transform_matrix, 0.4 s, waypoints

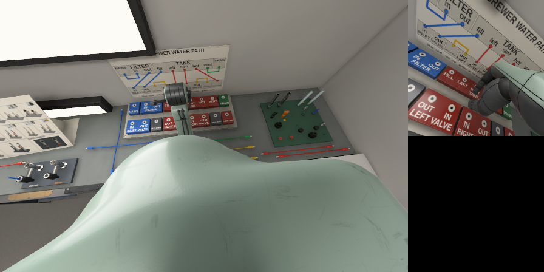R 541 -57 1053, 2 0 -100, 95 -30 2, 7, tips 20 37 148, 21 75 150, 8 53 90, -13 49 80. Base. Camera 86 -20 1641, 38 -14 -91, -34 -94 0
matrix: 0.303 0.953 0.023 0.541 0.953 -0.304 0.003 -0.057 0.010 0.021 -1.000 1.053; gripper: 0.007; thumb: 0.020 0.037 0.148; index: 0.021 0.075 0.150; middle: 0.008 0.053 0.090; ring: -0.013 0.049 0.080
base: 0.000 0.000 0.000

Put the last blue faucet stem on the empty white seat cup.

matrix: 0.569 0.822 0.010 0.521 0.822 -0.569 -0.014 -0.209 -0.006 0.017 -1.000 1.053; thumb: 0.019 0.037 0.148; middle: 0.008 0.052 0.090; ring: -0.013 0.049 0.079
